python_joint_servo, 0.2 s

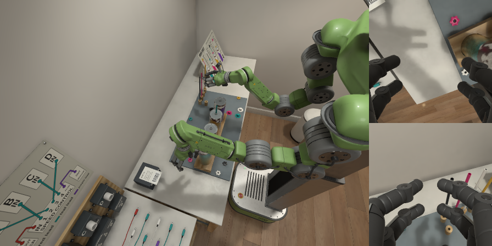R joints -6 -27 52 107 132 88 -97, 570 -235 333, 84 -27 -47, -31 -95 0, 17, tips 18 -17 147, 18 17 147, -18 16 146, -18 -16 147. L joints 9 -4 85 34 63 -152 117, 529 268 242, 0 0 -100, -46 -89 0, 76, tips 18 46 146, 18 -46 147, -18 -46 146, -18 46 147. Torso joints 774. Base. Camera 359 565 1022, 27 -52 -81, -93 -35 -8
right.servo_j([-0.111, -0.465, 0.910, 1.866, 2.304, 1.537, -1.700])
right.gripper.move(0.017)
right.move_thumb(0.018, -0.017, 0.147)
right.move_index(0.018, 0.017, 0.147)
right.move_middle(-0.018, 0.016, 0.146)
right.move_ring(-0.018, -0.016, 0.147)
left.servo_j([0.154, -0.077, 1.489, 0.586, 1.101, -2.648, 2.046])
left.gripper.move(0.076)
left.move_thumb(0.018, 0.046, 0.146)
left.move_index(0.018, -0.046, 0.147)
left.move_middle(-0.018, -0.046, 0.146)
left.move_ring(-0.018, 0.046, 0.147)
torso.move(0.774)
base.move(0.000, 0.000, 0.000)

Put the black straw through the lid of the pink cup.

right.servo_j([0.011, -0.379, 0.862, 1.775, 2.418, 1.443, -1.718])
right.gripper.move(0.018)
right.move_thumb(0.019, -0.016, 0.147)
left.servo_j([0.154, -0.078, 1.490, 0.586, 1.102, -2.649, 2.047])
left.gripper.move(0.077)
left.move_thumb(0.018, 0.047, 0.146)
left.move_ring(-0.018, 0.047, 0.146)
